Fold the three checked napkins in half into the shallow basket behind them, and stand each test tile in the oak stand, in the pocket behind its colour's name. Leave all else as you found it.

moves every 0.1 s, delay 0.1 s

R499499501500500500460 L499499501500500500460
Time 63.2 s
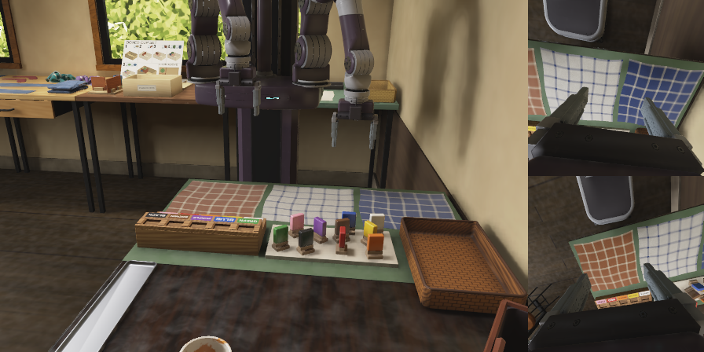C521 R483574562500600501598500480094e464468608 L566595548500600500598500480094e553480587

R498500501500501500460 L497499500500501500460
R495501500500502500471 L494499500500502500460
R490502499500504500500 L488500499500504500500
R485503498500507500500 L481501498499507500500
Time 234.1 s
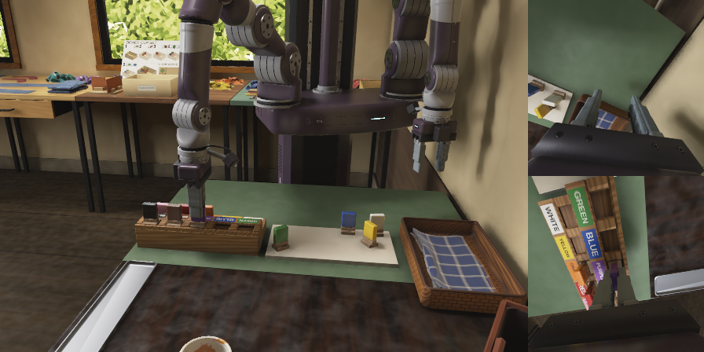C521 R464613476500600500485500401012e475489493 L608600512500600500599500516050e606476533

hold
R502501501500500500510
R502500501
hold
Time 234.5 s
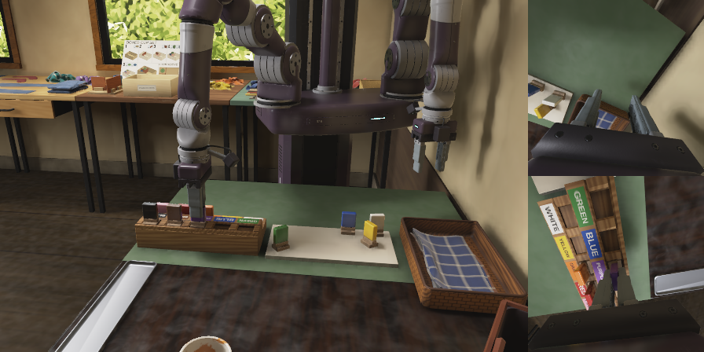C521 R464613476500600500485500401018e475489493 L608600512500600500599500516050e606476533

R500498500
R500496501
R500494501
R501491501
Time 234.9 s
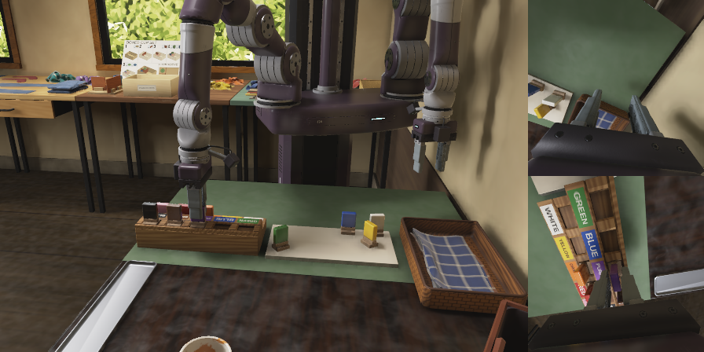C521 R464613476500600500485500401022e475488493 L608600512500600500599500516050e606476533

R501487501499500500506
R502483501
R503480501
R510482501
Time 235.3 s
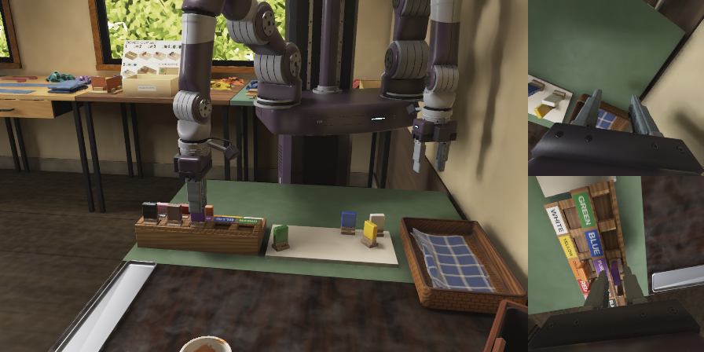C521 R464609476500600499485499401028e477484495 L608600512500600500599500516050e606476533

R518485501501499500500
R525491500501497500500
R529496500500495499500
R530500500500491499500
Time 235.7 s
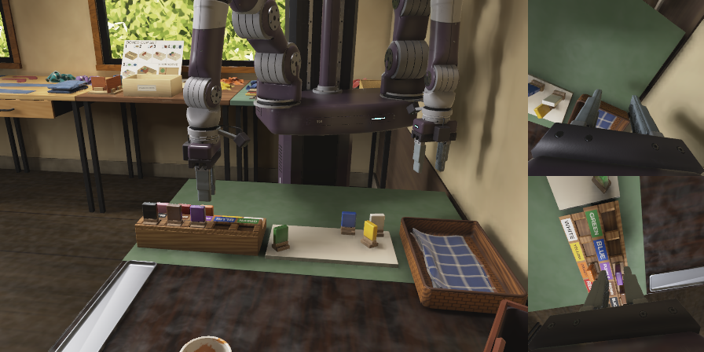C521 R469602476499600500486500401028e483479497 L608600512500600500599500516050e606476533

R530501500500486500500
R532501501500483500500
R532500500500482499500
R531501500500481499500
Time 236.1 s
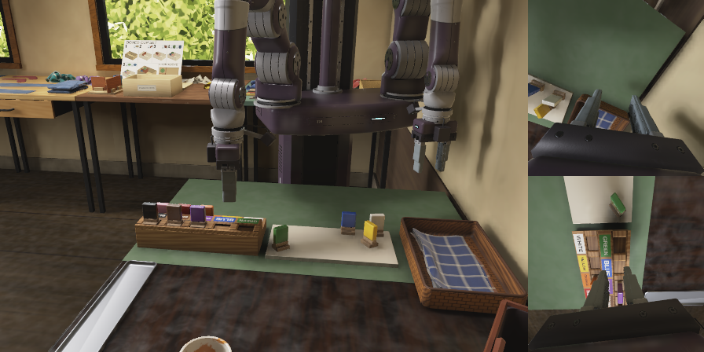C521 R484602476499600500506500400028e492478495 L608600512500600500599500516050e606476533

R531501500499481499500
R531501501500481500500
R531501500500481500500
R531501500500482499500
